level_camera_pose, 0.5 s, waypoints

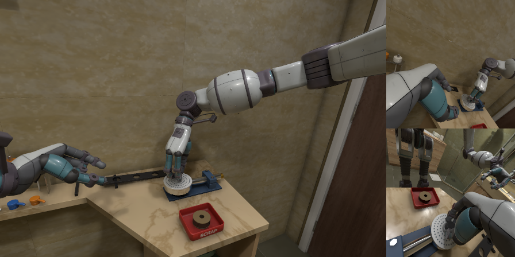R -27 389 621, 2 100 1, -42 1 -91, 17, tips 21 40 153, 34 78 155, 8 77 154. L -219 282 431, 78 50 38, 42 4 -91, 29, tips 22 -24 153, 22 -92 155, 8 -54 93. Base. Camera 476, 2 33 94, 100 -6 0
R493597405502600501458501409017t500500500i500500500m500500500 L445571358578550538542504409029t500500500i500500500m500500500 B500500500

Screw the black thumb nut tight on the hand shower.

R493597405500600500405500467003t503523493i497487496m500491497 L445570358578550538542504409029t501500500
